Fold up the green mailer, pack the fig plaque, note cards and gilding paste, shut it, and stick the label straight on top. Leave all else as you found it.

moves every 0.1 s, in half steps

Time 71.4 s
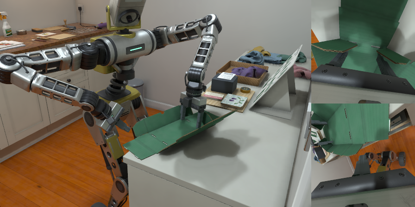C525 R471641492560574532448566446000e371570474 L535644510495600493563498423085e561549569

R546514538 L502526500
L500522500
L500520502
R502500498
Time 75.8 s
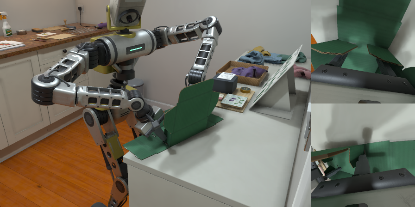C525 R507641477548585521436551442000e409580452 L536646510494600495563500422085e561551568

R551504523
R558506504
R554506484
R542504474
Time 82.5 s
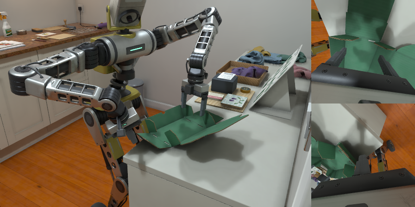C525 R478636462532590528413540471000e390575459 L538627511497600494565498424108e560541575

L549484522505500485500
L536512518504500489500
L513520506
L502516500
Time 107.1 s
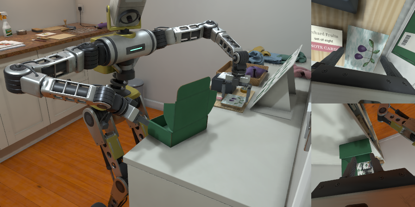C525 R486623478556567549434500575041e385574462 L599640566500600500587500451110e571563628

L500516500e502506498
hold
hold
L500502500
L500502500500502500488
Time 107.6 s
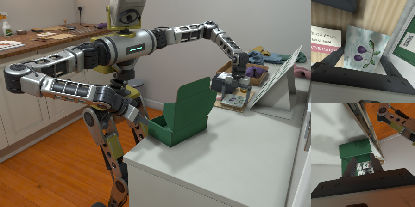C525 R486623478556567549434500575041e385574462 L599642566500600500587500451110e572563628

hold
hold
hold
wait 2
L500480500
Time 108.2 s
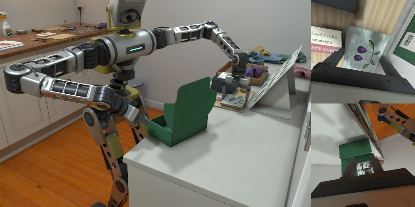C525 R486623478556567549434500575041e385574462 L599641566499600500586501450104e572564628

L500442500
L500406500
L498390500
L500412500
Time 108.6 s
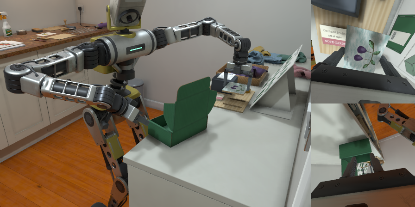C525 R486623479556567549434500575041e385574462 L599622565500600500586500450104e570559631

L500458500
hold
L500500500
hold
L483498485497504496500e498492500
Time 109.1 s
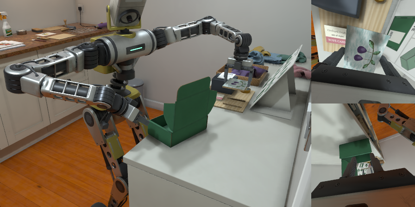C525 R486623478556567549434500575041e385574462 L599619566500600500586500450104e570558631

L452496462492510489500e498488498
L424492441487516484500
L410490429484520481500
L405490424484522481500
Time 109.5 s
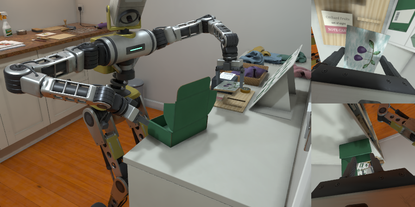C525 R486623479556567549434500575041e385574462 L585618554510599492580487441104e569556630

L402490422482522481500e505474460
L400490423482522481500e506472446
L400490423482522481500e506470432
L402494420485518483500
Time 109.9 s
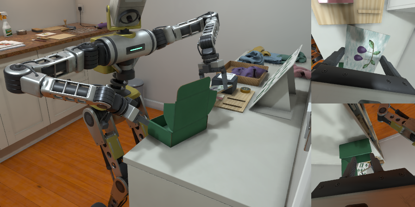C525 R486623479556567549434500575041e385574462 L563616538522595477566468432104e571550619

L405498416485512486500
L409502413486506488500
L410502411486502490500
L412504410488500490500e463484364
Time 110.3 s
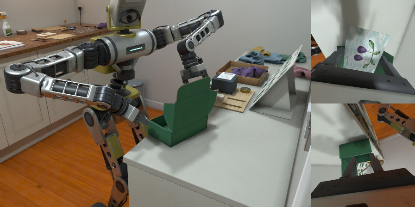C525 R486623479556567549434500575041e385574462 L543616519530589466558455433104e569545593

L415506412488500490500e452488371
L425516422488500492500e451502389
L446532437493500495500
L470532459495500497500
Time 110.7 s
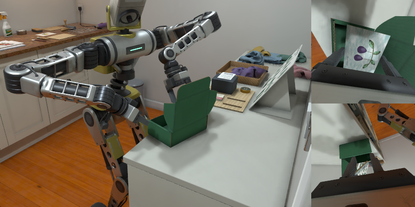C525 R486623478556567549434500575041e385574462 L527620503535585460555447436104e559546568

L490516481
hold
hold
L500500500
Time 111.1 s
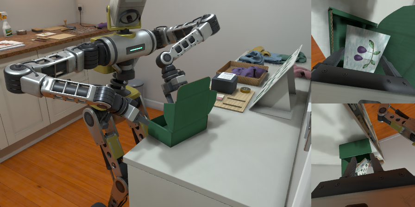C525 R486623479556567549434500575041e385574462 L526622500536584459555445437104e557547565

L502508500
L506522497
L505534495502500502500
L502538498507500507500
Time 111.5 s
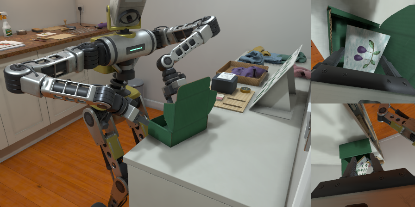C525 R486623478556567549434500575041e385574462 L527626500536584460555446436104e558550564

L502536500514500512500
L500534502522500518500
L498532502527500524500
L497534505529500527500
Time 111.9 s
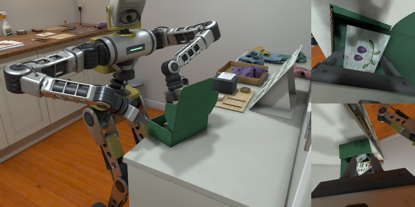C525 R486623479556567549434500575041e385574462 L527633500524593473561464430104e559555563

L497538505529500527500
L497540505529500525500
L495538505526500522500
L495534505520500519500
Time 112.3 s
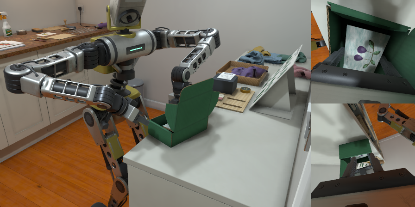C525 R486623478556567549434500575041e385574462 L526641501506600494565492425104e560563562

L497524505514500512500
L500512502507500505500
L500506502
hold
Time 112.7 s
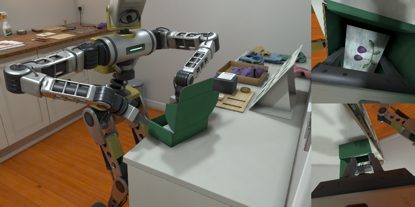C525 R486623479556567549434500575041e385574462 L525644501500600500566500424104e559566561

hold
hold
L500502500500500500510
L500502500500500500504
hold
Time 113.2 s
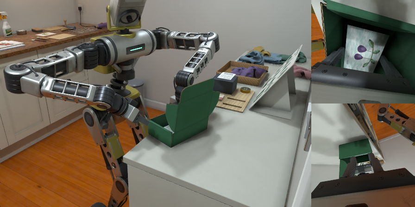C525 R486623479556567549434500575041e385574462 L525644501500600500566500424107e559566561

hold
L502500500500500500490
L502498500500500500490
L500492500500500500488
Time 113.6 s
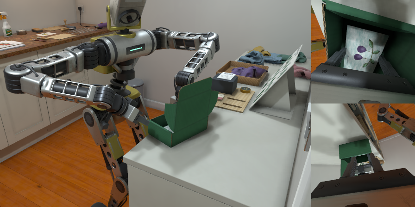C525 R486623478556567549434500575041e385574462 L525644501500600500566501424096e559566561

L500488500
L500490500
hold
hold
